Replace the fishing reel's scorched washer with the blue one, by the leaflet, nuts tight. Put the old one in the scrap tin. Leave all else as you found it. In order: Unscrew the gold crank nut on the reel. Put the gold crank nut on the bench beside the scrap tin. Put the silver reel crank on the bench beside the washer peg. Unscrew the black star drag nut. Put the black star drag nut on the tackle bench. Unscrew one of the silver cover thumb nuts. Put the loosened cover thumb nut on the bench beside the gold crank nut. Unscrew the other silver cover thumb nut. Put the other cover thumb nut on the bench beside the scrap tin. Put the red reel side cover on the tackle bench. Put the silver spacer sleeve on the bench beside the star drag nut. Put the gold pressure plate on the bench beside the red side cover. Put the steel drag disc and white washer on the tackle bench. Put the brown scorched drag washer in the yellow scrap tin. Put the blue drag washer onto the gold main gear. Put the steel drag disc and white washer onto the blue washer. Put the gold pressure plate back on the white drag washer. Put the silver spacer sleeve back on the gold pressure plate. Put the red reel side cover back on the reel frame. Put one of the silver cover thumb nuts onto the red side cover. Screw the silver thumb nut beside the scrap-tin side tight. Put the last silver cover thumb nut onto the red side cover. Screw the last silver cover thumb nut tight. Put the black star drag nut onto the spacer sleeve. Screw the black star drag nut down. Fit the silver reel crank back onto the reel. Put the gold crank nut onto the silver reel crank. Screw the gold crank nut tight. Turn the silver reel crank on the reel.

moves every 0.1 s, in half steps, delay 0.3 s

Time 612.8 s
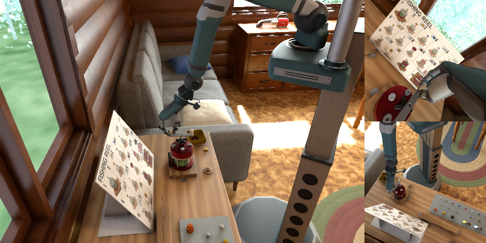C533 R484662483507600502402508482008t516536624i521559625m504557624e536524496

hold
R500500500
R498500501t501510497i499492497m500499500
hold
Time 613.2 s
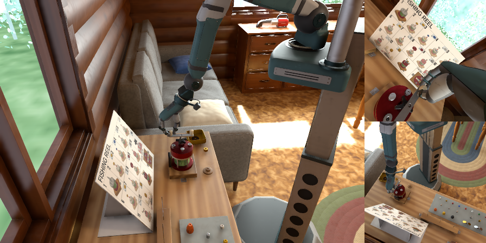C533 R484662482507600502402508482008t516536624i521559625m504557624e536524496

R500500503
R501500502
R503500500
R502500499t501511496m500498499
R499502498i499491497
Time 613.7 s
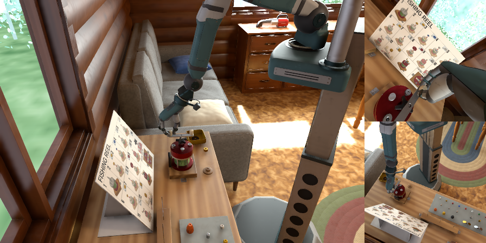C533 R484663483507600502402508482008t515536624i521559625m504557624e536525496

R499504498t502512496
R500508500
R501510502
R501510502
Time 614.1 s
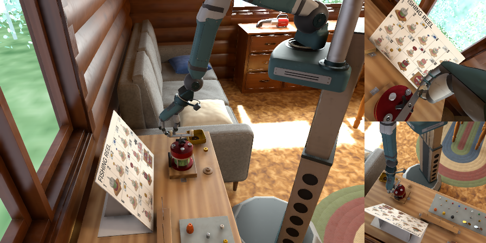C533 R484663483507600502402508482008t515536624i521559625m504557624e536525496

R500508500t502513496i499490497
R500504500i499490496
hold
Rt502514495i500489496m501497499
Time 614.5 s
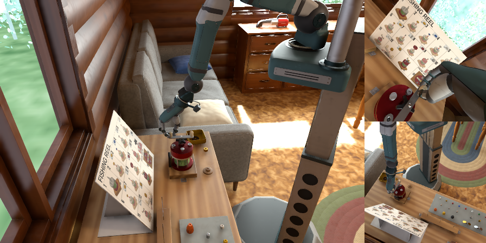C533 R484665483507600502402508482008t515536624i521559625m504557624e535526496

hold
hold
hold
hold
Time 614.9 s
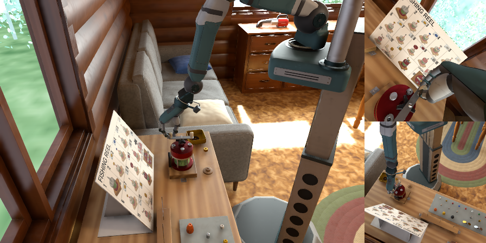C533 R484665482507600502402508482007t515536624i521559625m504557624e535527496

hold
R500500503t501511496i499491497m500498499
R501500504499502498500t501509497i499493497m500499499
R501500507t501507498i499494498m500499500
R500498510500502500500t501506498i499495498
R501498512500502500500t500505499i499495499m500499500
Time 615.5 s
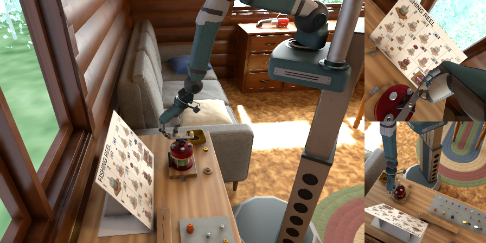C533 R484665483507600502402508482008t516536624i521559625m505557624e535527496

R503500513500502500500t500505499i500496499m500501500
R503500513500502500500t499505499
R503500513500502500500t499504499
R504500512500502500500m500499500
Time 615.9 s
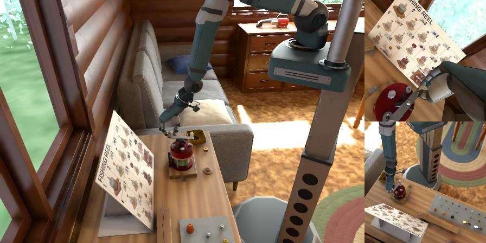C533 R484665484508600501402508483009t516535624i521560625m504557625e535527497

R504500512500502500500
R505500513500502500500m500498499
R507500512500502500500t498503499i499497499
R506500508
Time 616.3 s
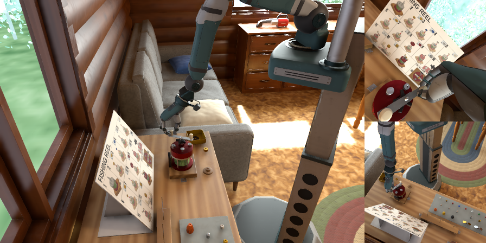C533 R485665487508600501401508485009t516535624i521559625m504559625e534527498

R505500506
hold
hold
Ri500498500
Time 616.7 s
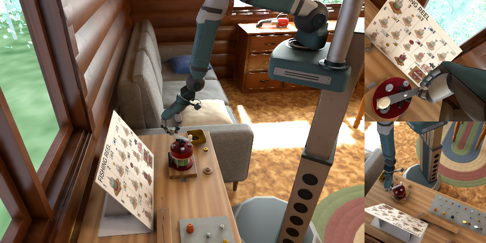C533 R486665489508600501401508486009t516535624i521559625m504559625e534526500

hold
hold
Rt499502500i500499500m500499500
Rt501500500i500500499m500499500
